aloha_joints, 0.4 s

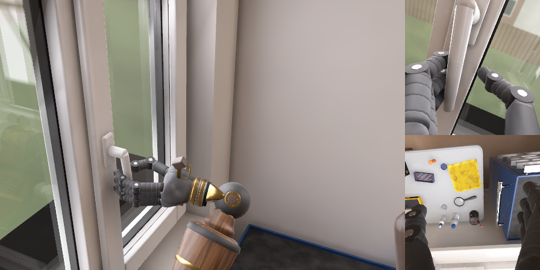R joints -6 144 118 -41 62 108, 428 -370 1302, 1 0 -100, 0 100 0, 126, tips 0 -75 145, 23 74 147, 0 74 147, -23 74 147. L joints 32 37 106 110 103 -34, 443 638 1420, -24 96 14, 94 19 27, 21, tips 0 16 145, 23 -22 148, 0 -23 148, -23 -26 149. Torso joints 872. Camera -220 158 1931, 81 37 -46, 42 -91 2
[0.564, 0.651, 1.856, 1.923, 1.799, -0.600, 0.17, 0.000, 0.016, 0.145, 0.023, -0.022, 0.148, 0.000, -0.023, 0.148, -0.023, -0.026, 0.149, -0.099, 2.515, 2.055, -0.719, 1.089, 1.883, 1.00, 0.000, -0.075, 0.145, 0.023, 0.074, 0.147, 0.000, 0.074, 0.147, -0.023, 0.074, 0.147, 0.872]

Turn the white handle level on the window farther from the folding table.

[0.755, 0.540, 1.697, 1.854, 1.761, -0.337, 0.04, 0.000, 0.016, 0.145, 0.023, -0.008, 0.144, 0.000, -0.008, 0.144, -0.023, -0.006, 0.144, -0.114, 2.523, 2.045, -0.710, 1.083, 1.875, 1.00, 0.000, -0.075, 0.145, 0.023, 0.074, 0.147, 0.000, 0.074, 0.147, -0.023, 0.074, 0.147, 0.872]
